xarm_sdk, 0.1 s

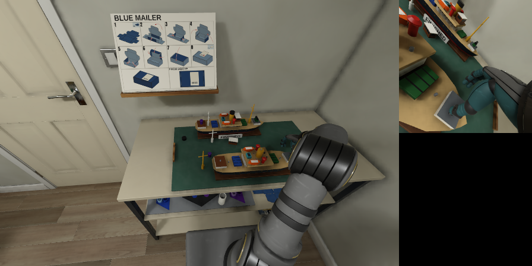R 453 -298 91, -4 -1 -100, 100 1 -4, 55, tips 13 2 104, 18 69 105, 3 70 105. Base. Head -5 44. Camera 20 152 645, 72 -6 -69, -8 -100 0
arm.set_servo_cartesian([453.2, -298.2, 91.3, -177.5, 0.3, 90.4])
arm.set_gripper_position(577)
arm.move_thumb(12.9, 2.3, 104.3)
arm.move_index(17.5, 69.0, 105.4)
arm.move_middle(3.4, 70.3, 105.1)
base.move(0.0, 0.0, 0.0)
head.move(-4.7, 43.5)

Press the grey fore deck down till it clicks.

arm.set_servo_cartesian([459.0, -284.8, 112.1, -178.5, 0.4, 91.9])
arm.set_gripper_position(0)
arm.move_thumb(16.9, 54.3, 88.3)
arm.move_index(16.5, 41.0, 98.4)
arm.move_middle(3.4, 55.3, 102.0)
base.move(0.0, -0.1, 0.0)
